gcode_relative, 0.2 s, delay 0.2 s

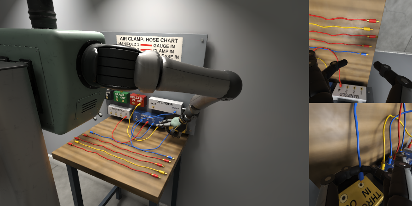R 575 -223 45, 17 56 -81, -1 82 57, 0, tips 0 -9 129, 23 89 140, 0 7 131, -23 78 145. L 369 239 146, 6 -7 -100, 0 100 -7, 62, tips 0 41 138, 23 -102 129, 0 -39 140, -23 -103 129. Base. Camera -295 -495 604, 85 37 -37, 41 -91 3

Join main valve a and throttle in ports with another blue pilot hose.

T1 G91 G1 X6.3 Y1.4 Z-2.3
T2 G91 G1 X0.0 Y0.0 Z0.0 A0.0 B0.0 C0.0 S62.3
